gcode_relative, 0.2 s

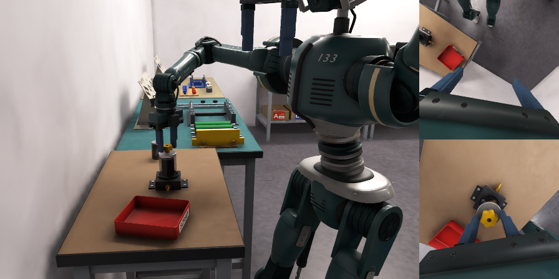R 400 -338 140, 0 -1 -100, -91 -41 1, 47. L 377 177 488, 0 0 -100, 0 100 0, 110. Base. Camera 744 728 527, -40 -86 -31, -91 42 0

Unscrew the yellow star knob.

T1 G91 G1 X0.0 Y-0.1 Z0.0 A0.3 B-0.1 C-23.2 S6.8
